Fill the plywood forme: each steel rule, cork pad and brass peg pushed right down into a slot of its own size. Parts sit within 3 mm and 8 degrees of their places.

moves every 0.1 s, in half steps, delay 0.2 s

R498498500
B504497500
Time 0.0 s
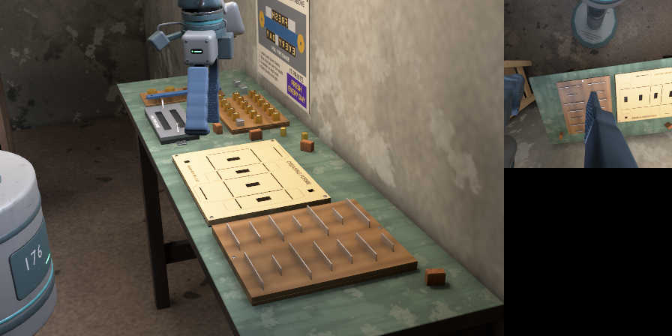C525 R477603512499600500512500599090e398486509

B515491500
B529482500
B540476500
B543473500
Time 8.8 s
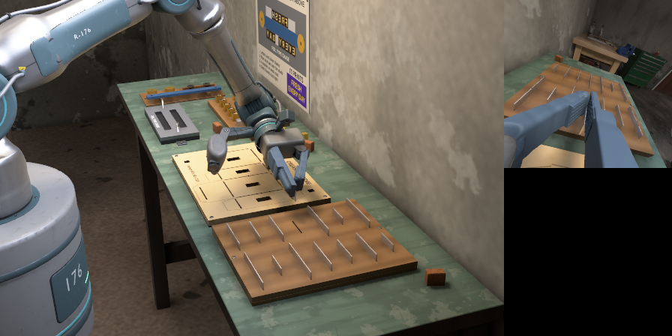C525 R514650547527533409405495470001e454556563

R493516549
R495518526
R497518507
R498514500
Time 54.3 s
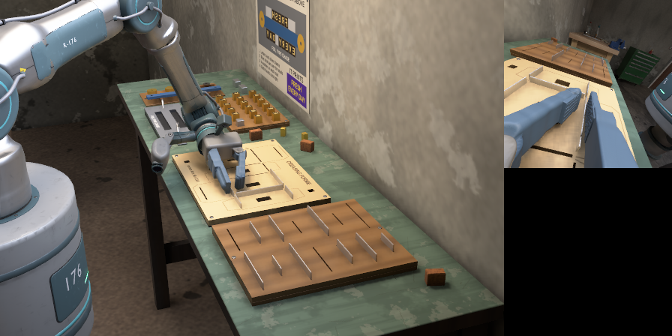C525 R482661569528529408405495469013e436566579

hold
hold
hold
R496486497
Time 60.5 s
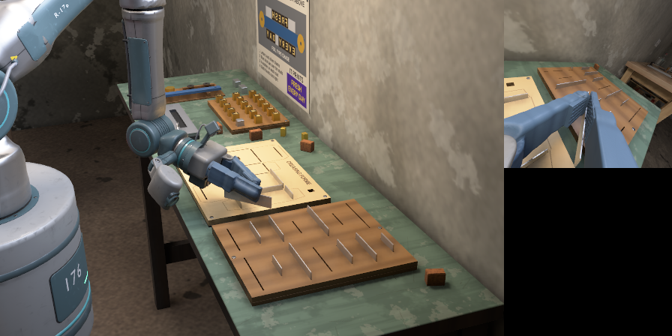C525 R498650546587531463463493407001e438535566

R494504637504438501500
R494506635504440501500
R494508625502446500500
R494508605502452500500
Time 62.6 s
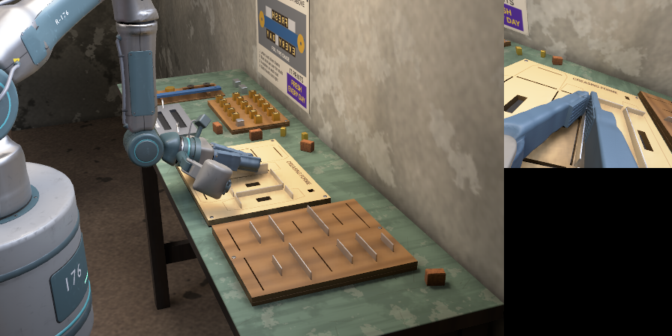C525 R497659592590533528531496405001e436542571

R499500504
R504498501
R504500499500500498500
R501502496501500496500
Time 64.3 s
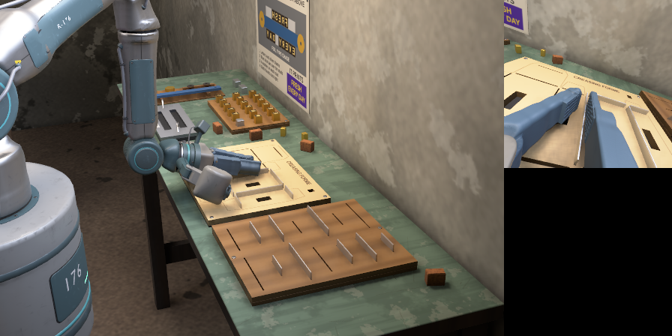C525 R497661593591530528531495405013e436547573

hold
hold
R499484496
R499474494
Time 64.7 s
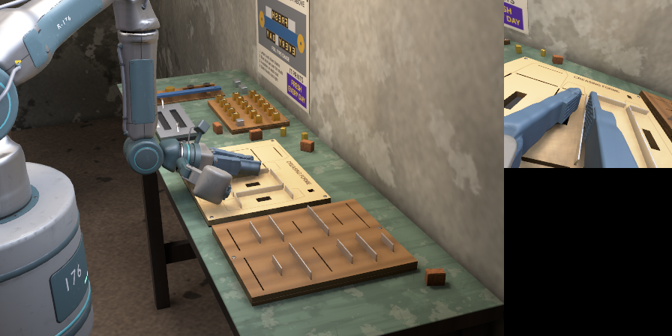C525 R497661593591530528531495405013e436547573

R500468492500502500500
R498470489500506500500
R500478469500518500500
R502484445502532500500
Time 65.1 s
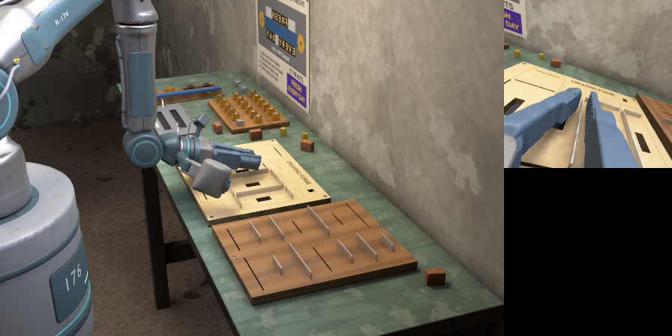C525 R497656591592530527529495405013e435542571

R504488417502548500500
R503490399500560502500
R503492391500566502500
R501492388502570502500
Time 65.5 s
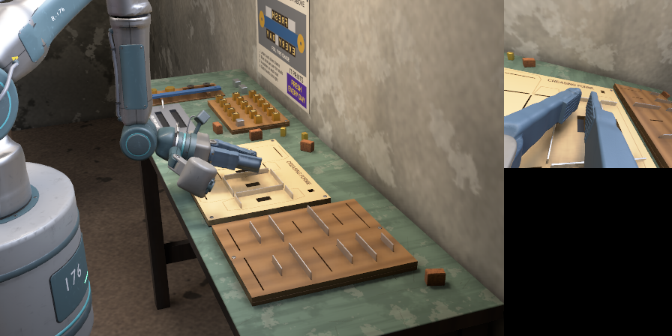C525 R498654579595530503504496400013e433540572

R499496386502570502500
R497498387502568502500
R497500387500568502500
R495502387499570504500
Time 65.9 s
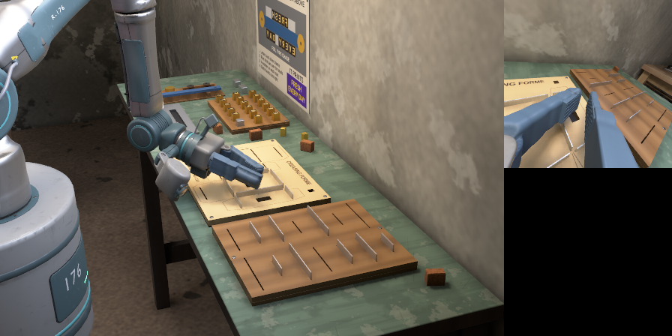C525 R498653556585532459458496410013e434538571

R495504389501570504500
R494504393502566502500
R494506403500560502500
R493506419500550502500
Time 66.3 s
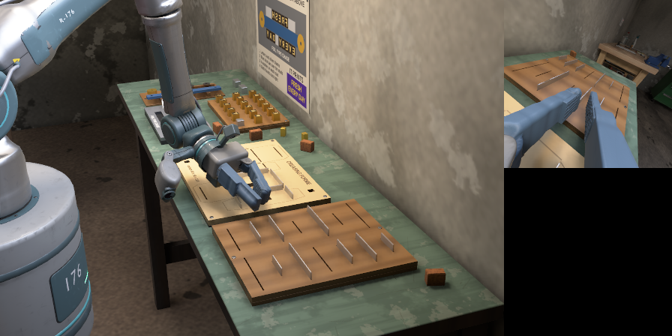C525 R497654531550534421417495445013e447541562

R494504446500534500500
R495500471500518500500
hold
R498498498500502500500
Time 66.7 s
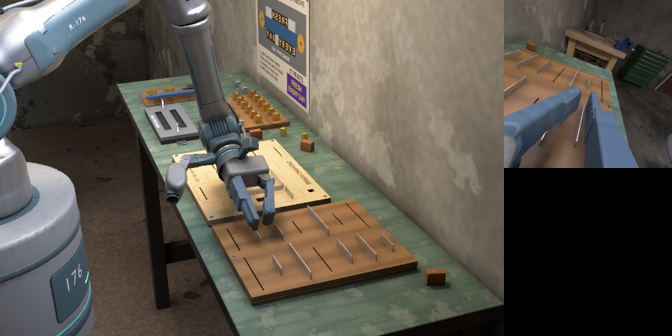C525 R496655519528534410405494468013e454543557

R498498498
hold
hold
hold
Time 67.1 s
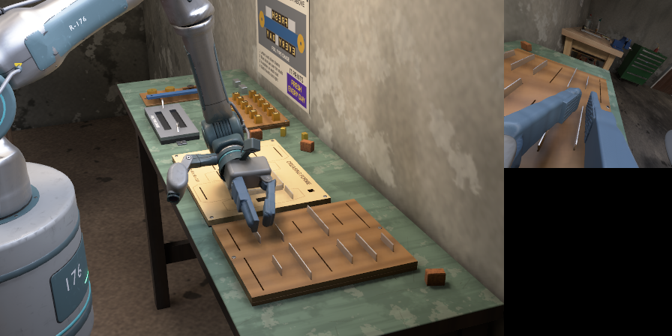C525 R496655518526534410405494470013e456543556

R496504499
R496512499498498500500
R498518500
R498520500
R498514500
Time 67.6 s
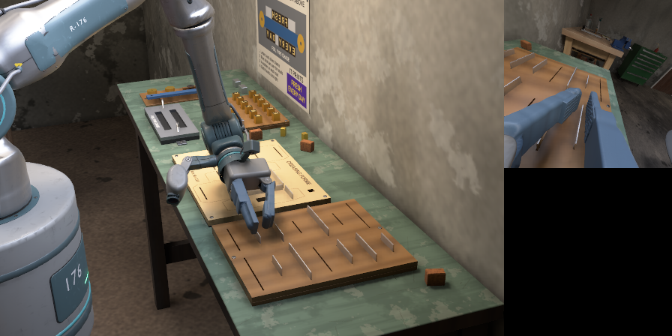C525 R496657518527534410405493469013e456545556

R498508498
R500502498
hold
R498498500
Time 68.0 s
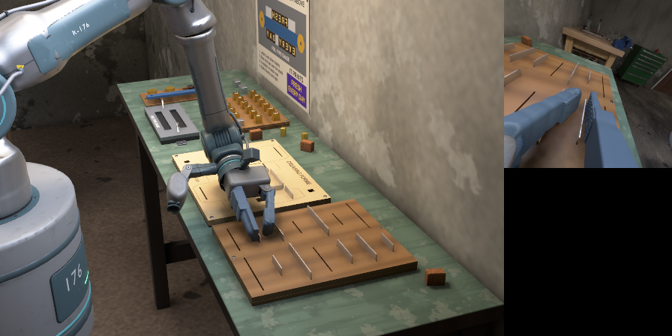C525 R496660519527533410405493469013e457548557

hold
hold
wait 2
R500498500
R502498500500500500487
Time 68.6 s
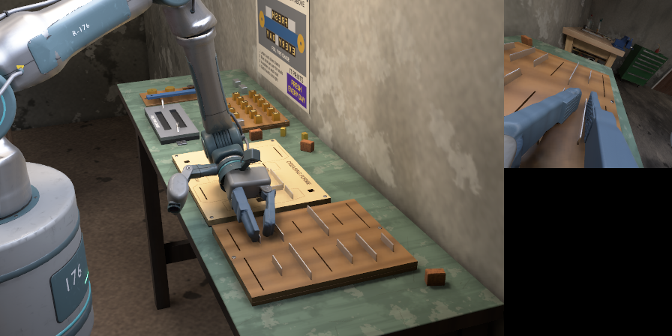C525 R496661519527533410405493469013e457549557

hold
hold
hold
hold
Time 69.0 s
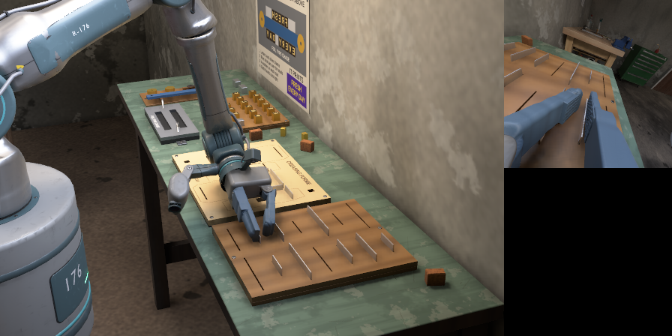C525 R497661519527533410405493469005e457549557

hold
R498484498
R498470500
R498458500
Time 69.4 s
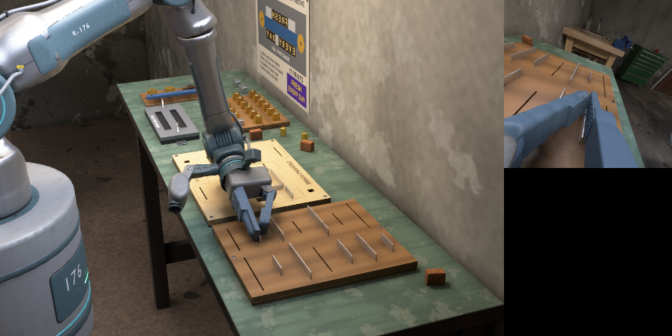C525 R497660519527533410405493469001e457549557

R494458501
R487466516
R475476534
R460482560502500498500
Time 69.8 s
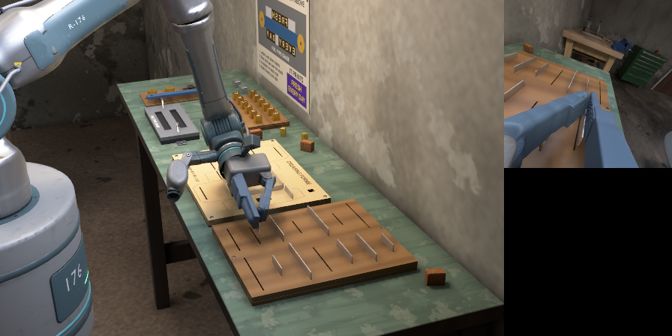C525 R496652520527534410405493469001e454541556

R446486579
R437492594504502499500
R434496599504502499500
R434502601506502501500
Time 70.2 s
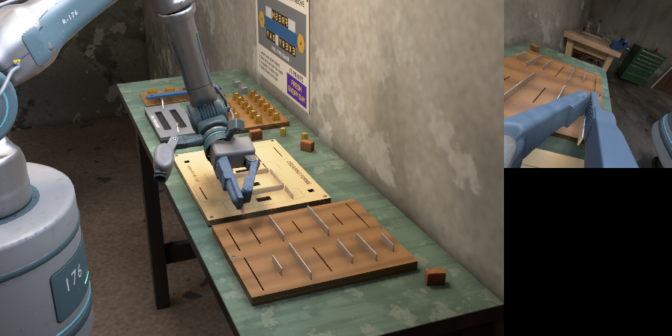C525 R486650536528535410405495469001e444540565

R435506597
R440510588504502499500
R449514576504500499500
R464516550
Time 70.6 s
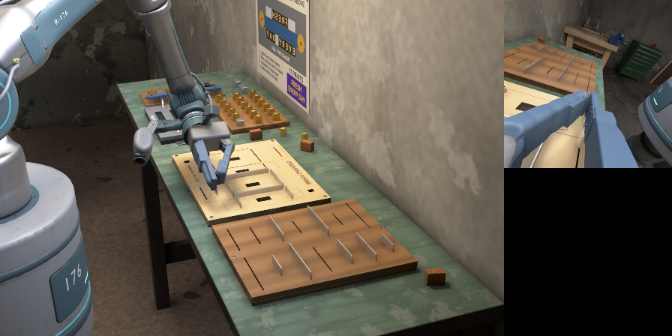C525 R473651557527537411405496469001e433544574

R481518527502500500500
R492518509
R496516499
R498508498
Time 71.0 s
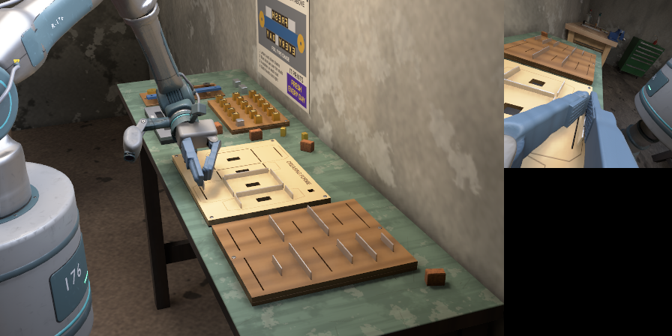C525 R469655565527538412405496469001e429549578

hold
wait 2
R498500498
R498504498
R498508498
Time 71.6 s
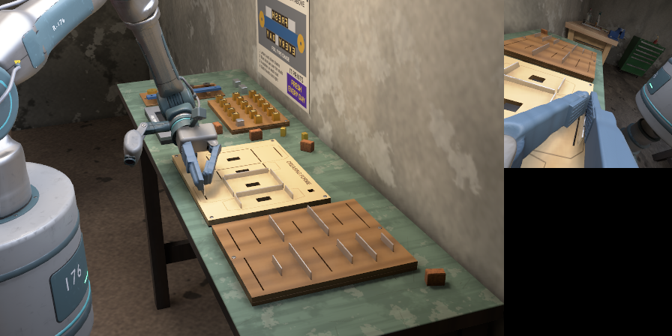C525 R469656565527538412405496469001e429550578

R498508498
R500504498
R502500500
R502500500
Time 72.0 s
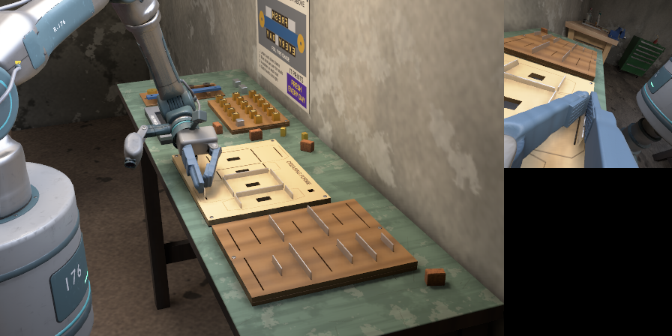C525 R469659565527538412405496469001e430552579

R504500501
R503500496
R502500492
R498500491498500500500
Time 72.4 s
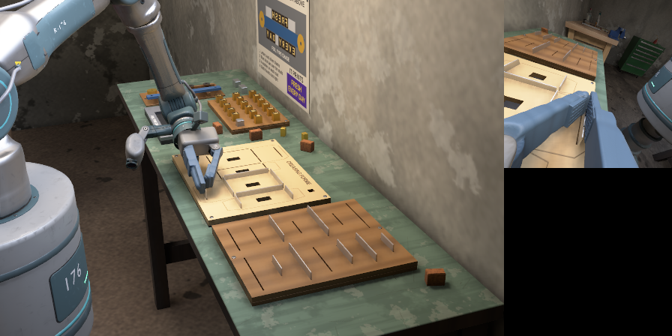C525 R470659565527538412405496469001e430552579

R496502497494500499500
R494504499493500497500
R496506499493500497500
R496504499
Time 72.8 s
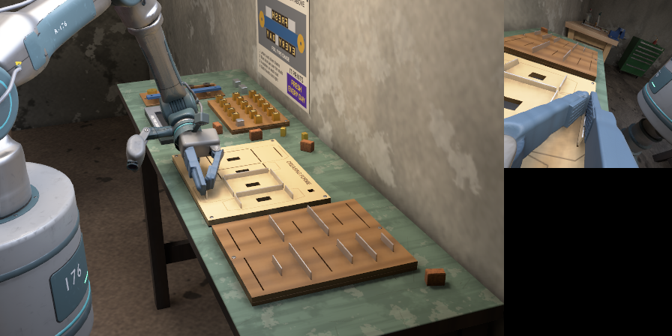C525 R470660564527536411405496470001e430555580

R496500497498500500500
hold
hold
R496498497500500500510
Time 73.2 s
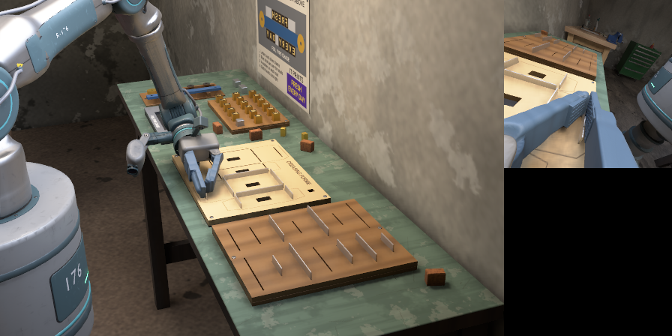C525 R470661565528533410405496469001e430557580

R496498497500500500507
hold
hold
hold
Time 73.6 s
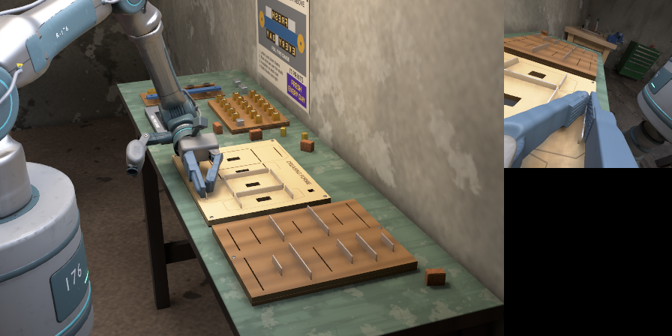C525 R469661564528533410405496469009e430557580

hold
hold
hold
hold
